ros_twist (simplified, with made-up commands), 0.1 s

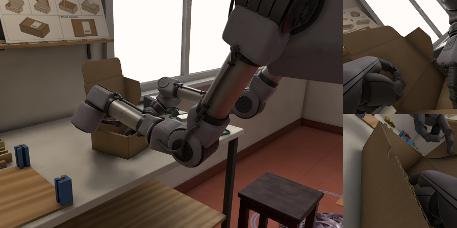R 594 -87 -5, 15 16 -97, 47 86 22, 0, tips 33 79 94, 27 112 120, 5 40 64, -11 38 58, -27 36 55. L 642 52 97, 42 -46 -79, -53 58 -62, 0, tips 33 -78 94, 27 -111 121, 5 -40 64, -11 -37 59, -27 -36 54. Base. Camera -132 776 472, 53 -79 -31, -83 -56 3

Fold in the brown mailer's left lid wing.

right_twist: {linear: {x: 0.000, y: 0.000, z: 0.000}, angular: {x: 0.00, y: 0.00, z: 0.00}}
right_gripper: {position: 0.000}
right_thumb: {thumb_x: 0.000, thumb_y: 0.000, thumb_z: 0.000}
right_index: {index_x: 0.000, index_y: 0.000, index_z: 0.000}
right_middle: {middle_x: 0.000, middle_y: 0.000, middle_z: 0.000}
right_ring: {ring_x: 0.000, ring_y: 0.000, ring_z: 0.000}
right_little: {little_x: 0.000, little_y: 0.000, little_z: 0.000}
left_twist: {linear: {x: -0.134, y: 0.012, z: 0.011}, angular: {x: 0.01, y: -0.01, z: -0.16}}
left_gripper: {position: 0.000}
left_thumb: {thumb_x: 0.000, thumb_y: 0.000, thumb_z: 0.000}
left_index: {index_x: 0.000, index_y: 0.000, index_z: 0.000}
left_middle: {middle_x: 0.000, middle_y: 0.000, middle_z: 0.000}
left_ring: {ring_x: 0.000, ring_y: 0.000, ring_z: 0.000}
left_little: {little_x: 0.000, little_y: 0.000, little_z: 0.000}
cmd_vel: {linear: {x: 0.000, y: 0.000}, angular: {z: 0.00}}
